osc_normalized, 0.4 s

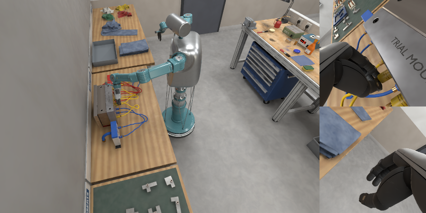R 271 -505 238, 0 0 -100, 35 -94 0, 28, tips 15 26 124, 21 68 125, 4 68 125. L 532 433 156, 7 -1 -100, 39 -92 3, 5, tips 13 -38 124, 20 -57 126, 4 -57 127. Base. Camera 41 1416 1305, 9 -64 -76, -99 -11 -2

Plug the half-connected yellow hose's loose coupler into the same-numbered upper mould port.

[0.000, 0.000, 0.000, 0.000, 0.000, 0.000, 0.42, 0.000, 0.000, 0.000, 0.000, 0.000, 0.000, 0.000, 0.000, 0.000, 0.017, 0.002, 0.007, 0.002, -0.002, 0.010, 1.00, 0.000, 0.000, 0.000, 0.000, 0.000, 0.000, 0.000, 0.000, 0.000, 0.000, 0.000, 0.000]
